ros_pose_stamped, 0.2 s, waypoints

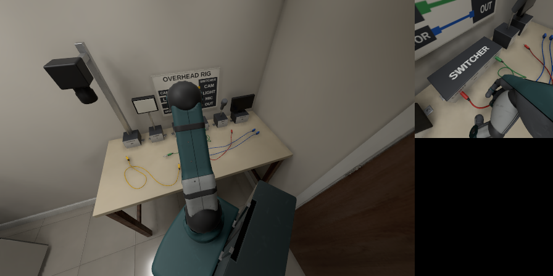R 479 -379 958, 58 26 -77, -36 -77 -53, 28, tips 16 17 106, 16 77 107, 6 44 74. Base. Head -59 47. Camera -18 104 1629, 36 -59 -73, -86 -52 0
pose: {position: {x: 0.4789, y: -0.3794, z: 0.9584}, orientation: {x: -0.905, y: 0.259, z: -0.259, w: 0.218}}
gripper: {position: 0.0279}
thumb: {thumb_x: 0.0160, thumb_y: 0.0173, thumb_z: 0.1064}
index: {index_x: 0.0160, index_y: 0.0767, index_z: 0.1075}
middle: {middle_x: 0.0063, middle_y: 0.0436, middle_z: 0.0742}
base: {forward: 0.0000, left: 0.0000, turn_left: 0.000}
head: {pan: -1.027, tilt: 0.814}

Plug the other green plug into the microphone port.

pose: {position: {x: 0.4667, y: -0.3400, z: 0.9384}, orientation: {x: -0.925, y: 0.145, z: -0.313, w: 0.160}}
thumb: {thumb_x: 0.0154, thumb_y: 0.0172, thumb_z: 0.1068}
index: {index_x: 0.0158, index_y: 0.0766, index_z: 0.1075}
middle: {middle_x: 0.0063, middle_y: 0.0437, middle_z: 0.0739}
